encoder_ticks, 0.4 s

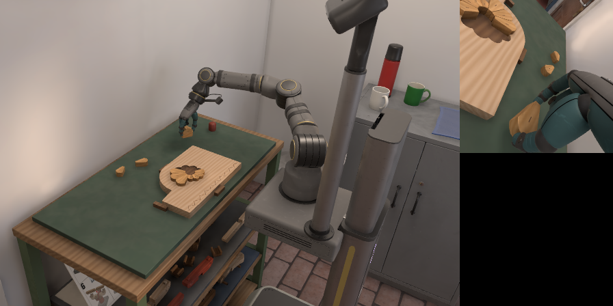R joints -123 -72 -99 73 -36 71 -68, 548 -48 95, 0 -1 -100, 26 96 -1, 29, tips 13 12 104, 12 69 105, 5 38 54. Torso joints 570. Base. Camera -277 1209 948, 38 -76 -53, -87 -49 7
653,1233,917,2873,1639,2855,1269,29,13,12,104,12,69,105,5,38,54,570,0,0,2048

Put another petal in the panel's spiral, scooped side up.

570,1228,903,2827,1675,2982,1094,14,12,19,104,13,61,105,5,38,54,570,0,0,2048
